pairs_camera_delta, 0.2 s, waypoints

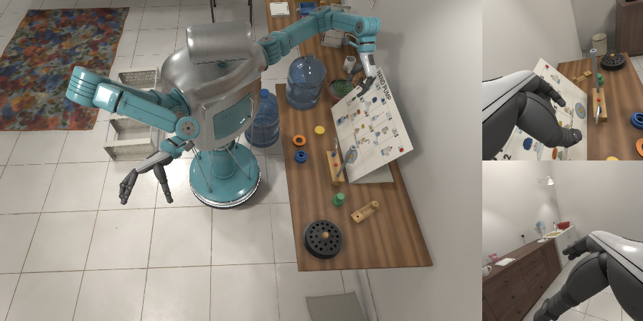R -253 105 791, -1 100 0, -97 -1 -24, 96, tips 15 -12 123, 21 106 124, 4 106 125. L 441 -279 1144, -30 64 71, -53 -73 43, 30, tips 15 -16 124, 15 -77 125, 6 -44 75. Base. Camera 1153, -3 -51 -86

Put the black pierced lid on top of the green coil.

R: position x=+0 y=+0 z=+0 thumb thumb_x=+0 thumb_y=+0 thumb_z=+0 | L: position x=-12 y=+40 z=-38 rotation rx=+0.8 ry=+0.2 rz=-1.9 grip=+1 thumb thumb_x=+0 thumb_y=+0 thumb_z=+0 index index_x=+0 index_y=+0 index_z=+0 middle middle_x=+0 middle_y=+0 middle_z=+0 | base forward=+0 left=+0 turn_left=+0.0
